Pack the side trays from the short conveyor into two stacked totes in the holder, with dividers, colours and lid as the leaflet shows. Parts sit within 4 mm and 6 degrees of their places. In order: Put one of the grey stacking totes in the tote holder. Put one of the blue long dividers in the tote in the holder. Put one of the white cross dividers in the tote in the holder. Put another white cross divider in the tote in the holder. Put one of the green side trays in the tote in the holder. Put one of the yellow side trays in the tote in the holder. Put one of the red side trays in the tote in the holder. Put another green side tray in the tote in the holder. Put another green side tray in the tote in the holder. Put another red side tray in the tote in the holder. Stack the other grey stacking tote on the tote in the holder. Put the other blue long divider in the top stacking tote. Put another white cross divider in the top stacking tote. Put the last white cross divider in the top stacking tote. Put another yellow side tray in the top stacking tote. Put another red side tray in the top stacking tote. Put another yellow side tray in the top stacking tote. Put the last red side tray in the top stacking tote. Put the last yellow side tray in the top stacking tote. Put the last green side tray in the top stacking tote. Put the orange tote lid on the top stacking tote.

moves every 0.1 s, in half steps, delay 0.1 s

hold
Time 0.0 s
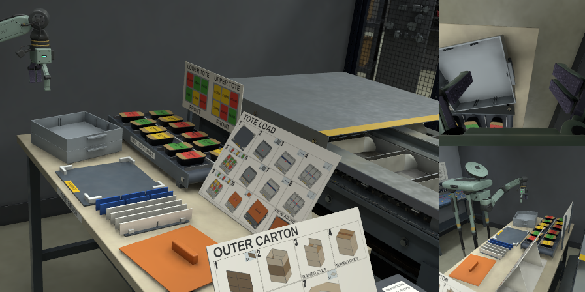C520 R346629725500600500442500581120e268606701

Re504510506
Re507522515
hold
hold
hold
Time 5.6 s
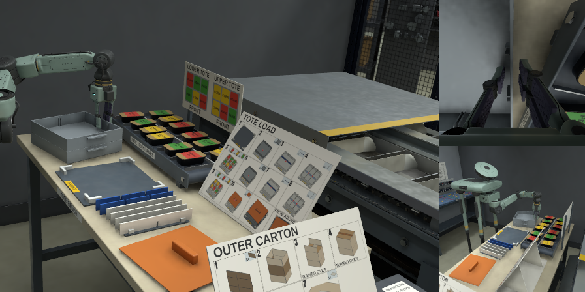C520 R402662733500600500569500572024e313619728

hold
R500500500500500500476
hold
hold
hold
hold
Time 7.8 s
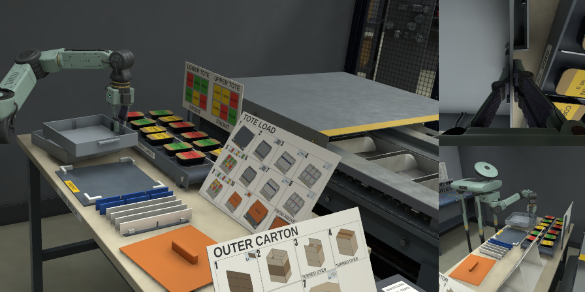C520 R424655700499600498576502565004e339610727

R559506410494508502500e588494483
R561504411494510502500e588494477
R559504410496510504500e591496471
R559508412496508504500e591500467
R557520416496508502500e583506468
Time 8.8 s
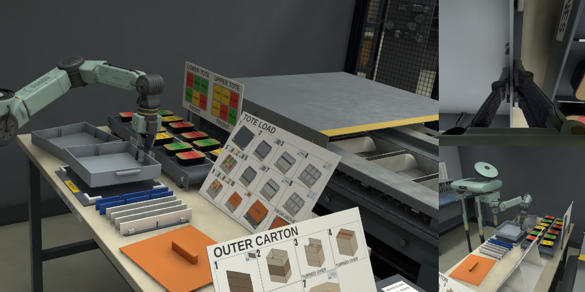C520 R451665660497600495583506555004e379610715

R498498500
R498498502498502504500
hold
R500498500498500504500
hold
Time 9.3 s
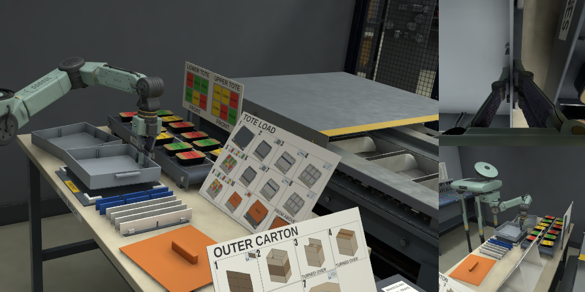C520 R451666660496600494584506554004e379611715

R500504500
R500508500
R498512500498500504500
R498512500
R498510502
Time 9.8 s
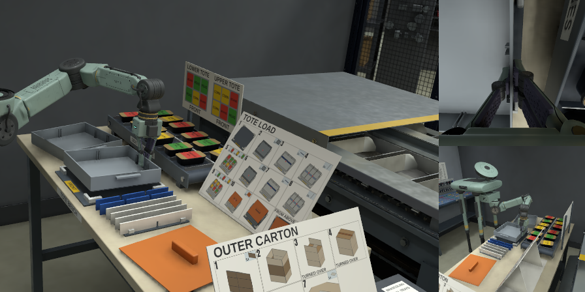C520 R451668659496600494584507555004e379612715

R498506504500500504500
R498504504502500504500
R500506504504500504500
R502504504504500502500
R506500504502500498500
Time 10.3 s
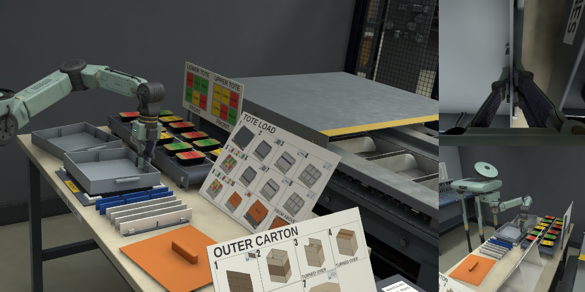C520 R450671660495600495583507555004e380613715

R504498502
R502500498502500498500
Re498490498
R502502496500500500500
R500502498
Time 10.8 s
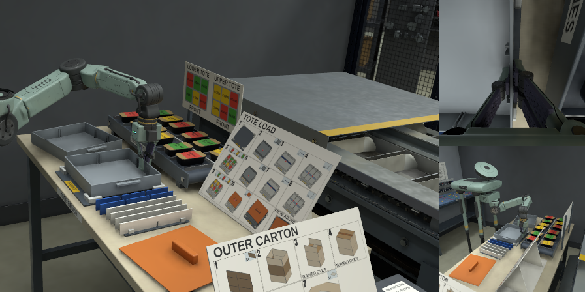C520 R451672660498600499584502555004e380612715

R496504500
hold
hold
hold
R498502500500500500512
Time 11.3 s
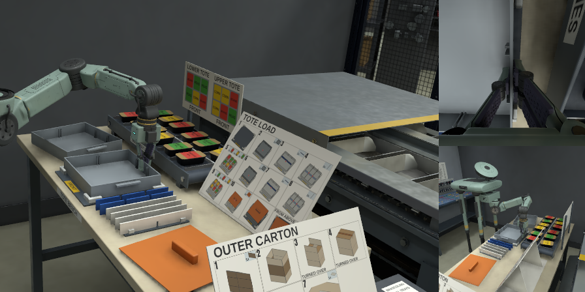C520 R451672660498600499583503555004e380612715

hold
R500502500500500500500
hold
R500496500
R500482500
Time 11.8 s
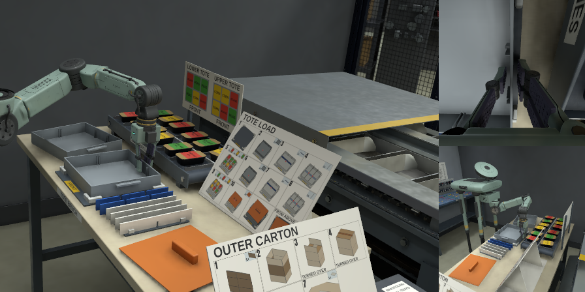C520 R451673660498600499583502555018e380613715

R500462498
R500436494500496500500e504492494
R499420486500488500500e509486489
R499430460500468500500e514468475
R497454434502446500500e527472468
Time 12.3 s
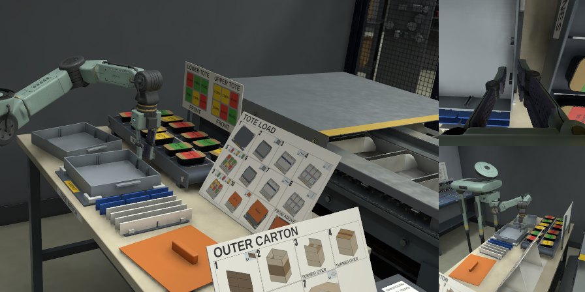C520 R451658658499600498580502560018e380610714

R498478420502434500500e539488467
R498494420500432500500e545504469
R498502420500432500500e543504467
R496504419500432500500e539496463
R497504415500430500500e545502459
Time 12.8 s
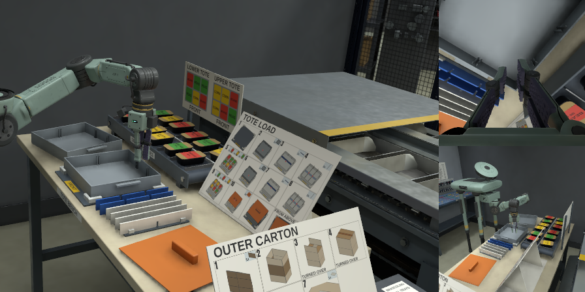C520 R450654637499600499532501595018e389607706

R498504420500432498500e543502457
R498504422500432500500e546510455
R498504422500432500500e542502451
R498510422500434500500e538496449
R498518426500438500500e540510451
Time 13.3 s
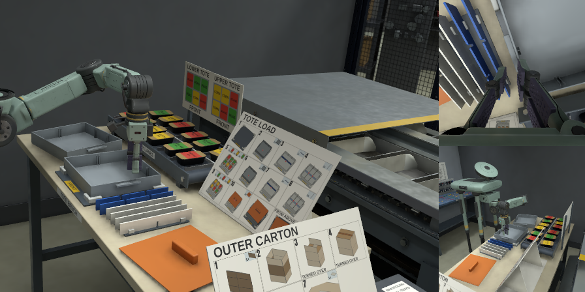C520 R449656616500600500472500596018e401607694

R498528446500454500500e533524466
R500534472500474500500
R499524490
hold
hold
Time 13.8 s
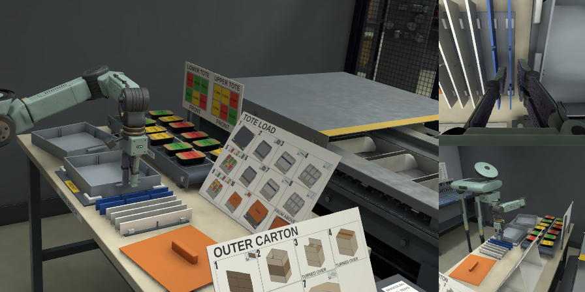C520 R448662606500600501446499584018e407610686

hold
R506510500
R510522501500498500500
R510536501
R506544502
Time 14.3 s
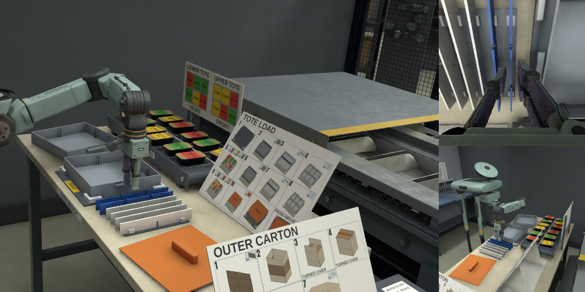C520 R450665606500600500445500584018e408612686

R504540500
R500532500500500500482
R500518500
hold
hold
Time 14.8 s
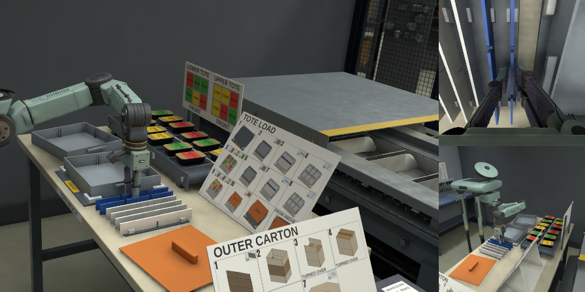C520 R450673607500600500445500584008e409616687

hold
hold
R500496500
R500480500e496484498
R498460502500502500500e492476499
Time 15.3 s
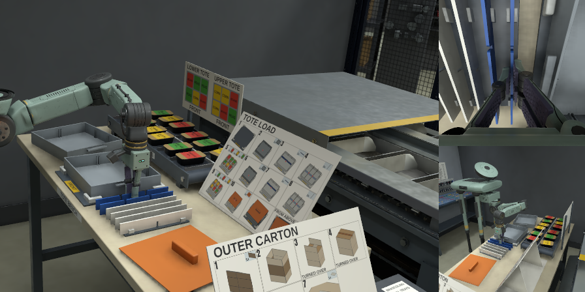C520 R450672607500600500445500584003e409616687

R491434513500516500500e485472507
R482420527498534502500e478476518
R472430544498552502500e473488532
R466458555500564504500e473506542
R463480561502572504500e472520548
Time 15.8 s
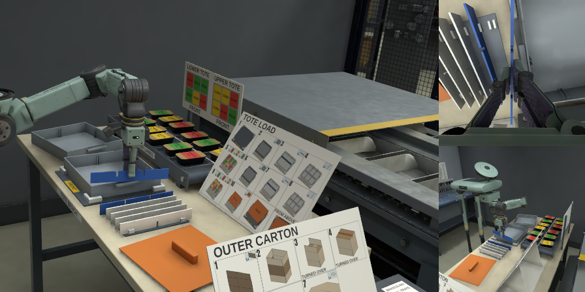C520 R447657612500600499465501594003e404611691

R463492561502572506500e474526546
R461496563502574506500e464512547
R459498563502574506500e456498545
R461498561502574504500e451488542
R461498561502574504500e449490542
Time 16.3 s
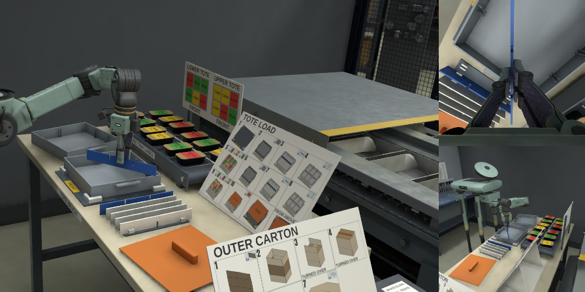C520 R436654630496600502535500594003e395614703

R463498559504572504500e449488538
R465502557504568504500e449492536
R472508546504554502500e462504529
R480512530502538502500e478514520
R489508513502520502500
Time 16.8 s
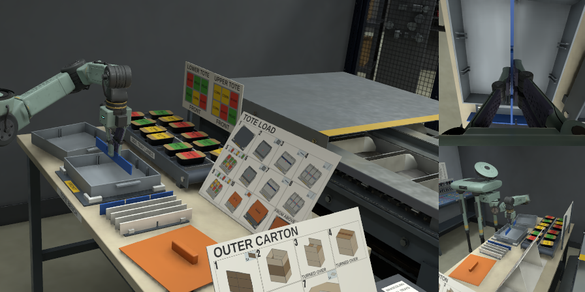C520 R428655643496600506580499560003e383613713

R498502504
hold
hold
R500506500
R500514500
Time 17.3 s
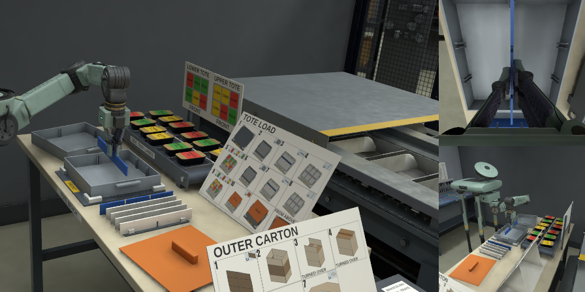C520 R427655645496600507583500555003e382614714

R500518500
R500516498
R502512494
R505510492
R504510496498500500500e498496500
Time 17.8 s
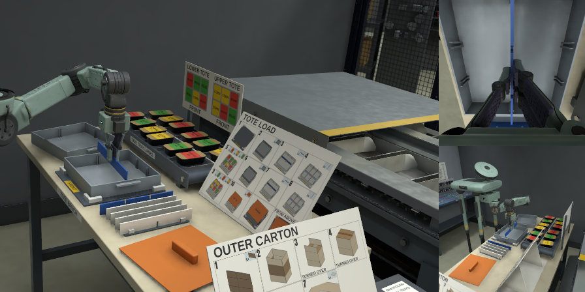C520 R427659644496600507583500555003e383616715

R500512500496500498500e486490505
R498514502494500496500e477490510
R498516504492500495500e477496512
R498518504492500495500e479508516
R498522504492500495500e483518517
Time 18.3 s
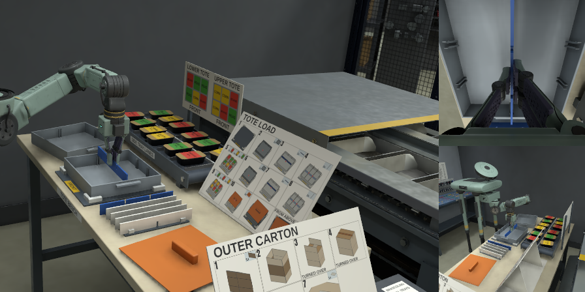C520 R427663644498600503583500555003e379614716

R498526504
R498526502
R500524500
R502522500
hold
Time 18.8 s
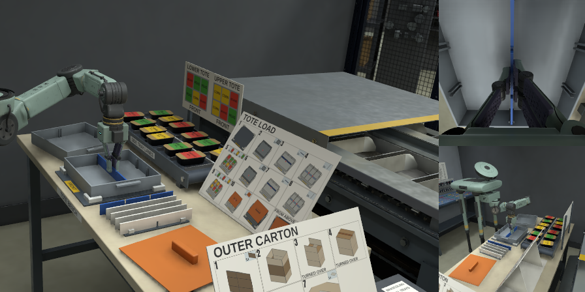C520 R427669644500600500583500555003e377618719

hold
hold
R502500502500500500512
hold
hold
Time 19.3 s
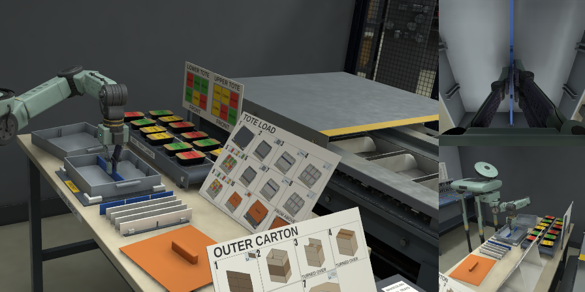C520 R427670645500600500583500555008e377619719

hold
hold
hold
R500490500
R500470500
R505446492500494500500
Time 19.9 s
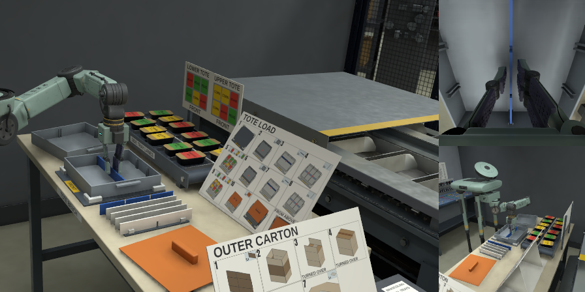C520 R427669645500600500583500555018e377619719

R516422479500482500500e514448473
R533426462500462500500e528434456
R549450442500442500500
R560480428500430500500e565466435
R564500425500426500500e573490434
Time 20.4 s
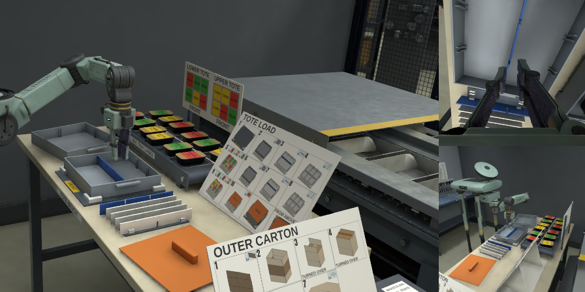C520 R435654635500600500562500579018e383607711

R564510427500426498500e575510436
R564514427500426498500e571514435
R562516427500426498500
R564518427500424498500e558510428
R564518425500424498500e558520424
